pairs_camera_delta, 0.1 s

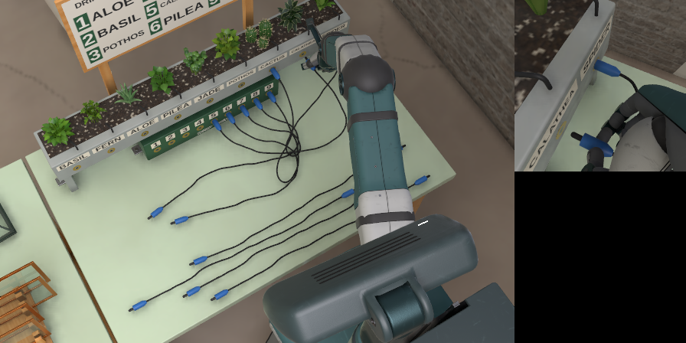R 136 -267 1847, -60 22 77, 76 -16 63, 2, tips 19 34 106, 18 57 108, 7 46 62. Base. Camera 1684, -1 -42 -91

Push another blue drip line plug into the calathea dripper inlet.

position x=-5 y=-6 z=+3 rotation rx=-0.7 ry=+0.2 rz=+1.0 grip=-2 thumb thumb_x=+1 thumb_y=+7 thumb_z=-4 index index_x=+1 index_y=-8 index_z=-5 middle middle_x=+0 middle_y=+0 middle_z=+0 | base forward=+0 left=+0 turn_left=+0.0
